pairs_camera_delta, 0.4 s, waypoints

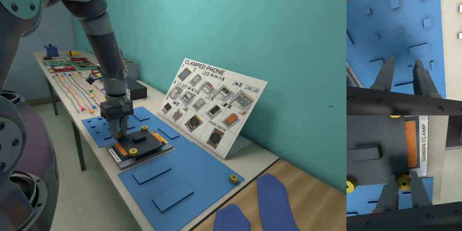R -193 63 658, -7 89 46, -73 26 -63, 25. L -247 -29 800, -7 89 45, -23 -46 86, 36. Base. Camera 421, 8 -89 -46

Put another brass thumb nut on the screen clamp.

R: position x=+0 y=+4 z=+2 rotation rx=-1.3 ry=+14.7 rz=+7.5 grip=-25 | L: position x=+0 y=+0 z=-1 rotation rx=+0.2 ry=+0.3 rz=+0.3 | base forward=+0 left=+0 turn_left=+0.0
